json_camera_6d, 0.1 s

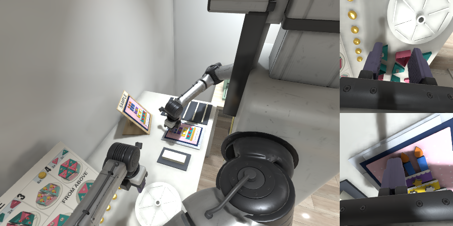R 12 98 991, -6 69 72, 59 -55 58, 0. L -126 254 592, 4 74 67, 94 20 -28, 44. Base. Camera 763, -4 -74 -67
{"right": {"position": [0.012, 0.098, 0.991], "rotation": [-0.803, -0.458, 0.382, 0.594, -0.554, 0.583], "gripper": 0.000}, "left": {"position": [-0.126, 0.254, 0.592], "rotation": [0.339, -0.638, 0.691, 0.940, 0.200, -0.276], "gripper": 0.044}, "base": [0.000, 0.000, 0.000]}

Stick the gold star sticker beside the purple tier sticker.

{"right": {"position": [0.014, 0.084, 0.973], "rotation": [-0.773, -0.485, 0.409, 0.632, -0.533, 0.563], "gripper": 0.000}, "left": {"position": [-0.126, 0.254, 0.592], "rotation": [0.339, -0.638, 0.691, 0.940, 0.201, -0.276], "gripper": 0.044}, "base": [0.000, 0.000, 0.000]}
